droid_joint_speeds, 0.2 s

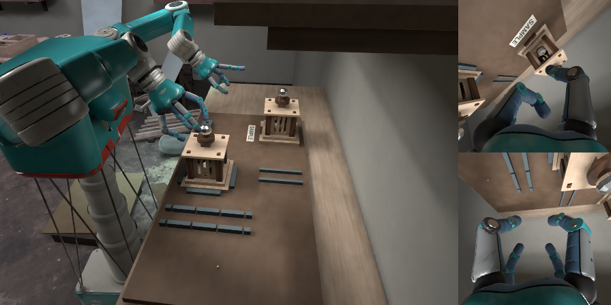R joints 110 68 -78 136 81 -90 60, 408 -203 290, 60 -12 -79, 70 56 45, 60, tips 0 -36 123, 36 0 123, 0 37 123, -37 0 123. L joints 86 66 -74 134 53 -79 -2, 472 191 217, 70 -6 -71, 9 100 1, 50, tips 0 32 123, -17 0 79, 0 -32 123, -93 0 111. Torso joints 485. Camera 519 -827 671, -3 81 -59, 100 3 -1

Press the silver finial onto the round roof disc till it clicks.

[-0.03, 0.23, 0.05, 0.02, 0.04, 0.04, -0.20, 0.53, 0.000, 0.000, 0.000, 0.000, 0.000, 0.000, 0.000, 0.000, 0.000, 0.000, 0.000, 0.000, 0.00, 0.00, 0.00, 0.00, 0.00, 0.00, 0.00, 0.61, 0.000, 0.000, 0.000, 0.000, 0.000, 0.000, 0.000, 0.000, 0.000, 0.000, 0.000, 0.000, 0.000]
